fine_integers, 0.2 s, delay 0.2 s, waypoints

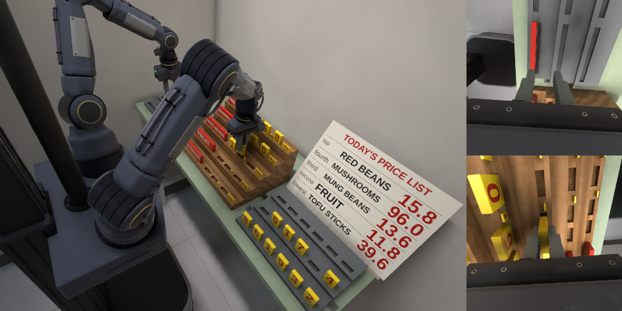R 501 -62 116, 0 -1 -100, -100 -1 0, 11. L 409 330 156, 0 0 -100, 100 1 0, 27. Base. Camera 26 -630 737, 45 59 -67, 83 -55 8
50064,-6164,11554,22356,-22032,86,1122,40898,33001,15574,22067,22325,-37,2738,0,0,0

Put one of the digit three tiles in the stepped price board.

50070,-6236,10762,22274,-22125,-38,22,40887,33021,15529,22120,22302,-11,2738,7,-6,0
